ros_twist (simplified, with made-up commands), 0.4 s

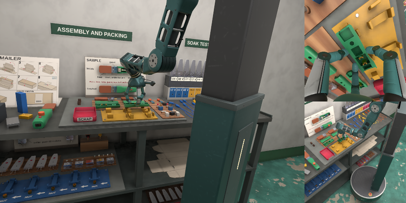R 443 -116 67, -1 0 -100, -5 100 0, 48, tips 0 -27 152, 34 19 152, -27 16 152. Base. Camera -313 537 357, 67 -70 -27, -70 -71 8

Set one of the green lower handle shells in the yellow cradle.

twist: {linear: {x: -0.001, y: 0.000, z: -0.006}, angular: {x: 0.00, y: 0.00, z: 0.00}}
gripper: {position: 0.033}
thumb: {thumb_x: 0.000, thumb_y: 0.000, thumb_z: 0.000}
index: {index_x: 0.000, index_y: 0.000, index_z: 0.000}
middle: {middle_x: 0.000, middle_y: 0.000, middle_z: 0.000}
cmd_vel: {linear: {x: 0.000, y: 0.000}, angular: {z: 0.000}}
